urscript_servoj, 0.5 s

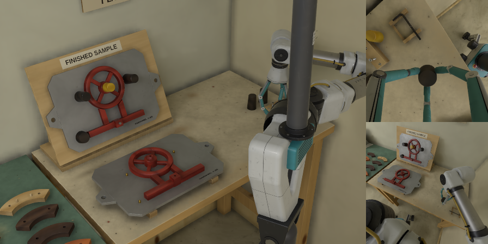R joints 98 121 -87 141 94 -98 -73, 230 -528 100, 0 0 -100, -6 100 0, 37, tips 0 -24 199, 22 13 199, -22 13 199. Torso joints 332. Base. Camera -320 1039 1141, 44 -71 -55, -86 -51 -2
servoj([1.7177, 2.1102, -1.5135, 2.4580, 1.6394, -1.7027, -1.2783])
rq_move(201)
set_thumb([0.000, -0.024, 0.199])
set_index([0.022, 0.013, 0.199])
set_middle([-0.022, 0.013, 0.199])
set_torso([0.332])
set_base([0.000, 0.000, 0.0000])

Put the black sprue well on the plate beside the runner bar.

servoj([1.6876, 1.6826, -1.5079, 2.3865, 1.6533, -1.6630, -1.0234])
rq_move(223)
set_thumb([0.000, -0.016, 0.197])
set_index([0.012, 0.007, 0.195])
set_middle([-0.011, 0.006, 0.196])
set_torso([0.329])
